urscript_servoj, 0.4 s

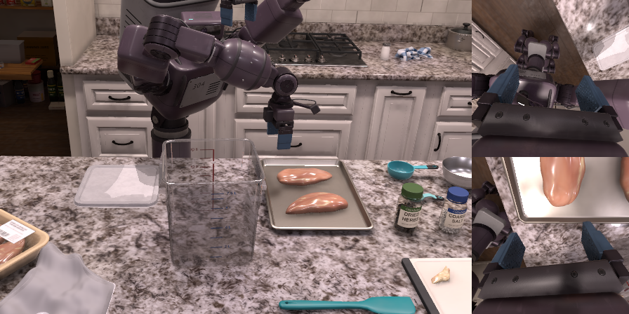R joints 148 60 -121 101 -58 67 -1, 673 -137 133, 0 0 -100, 83 -56 0, 94. L joints 158 40 -72 89 -44 104 -88, 451 -83 435, 0 0 -100, 0 -100 0, 94. Torso joints 137. Camera 1524 -1278 782, -59 67 -45, 74 68 3
servoj([2.5807, 1.0394, -2.1129, 1.7708, -1.0097, 1.1625, -0.0189]) # right
rq_move(0) # right
servoj([2.7640, 0.7066, -1.2632, 1.5543, -0.7690, 1.8100, -1.5286]) # left
rq_move(0) # left
set_torso([0.137])

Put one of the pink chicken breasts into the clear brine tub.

servoj([2.4685, 0.9560, -2.1012, 1.6370, -1.0289, 1.1255, -0.0681]) # right
servoj([2.7652, 0.7064, -1.2629, 1.5544, -0.7687, 1.8104, -1.5278]) # left
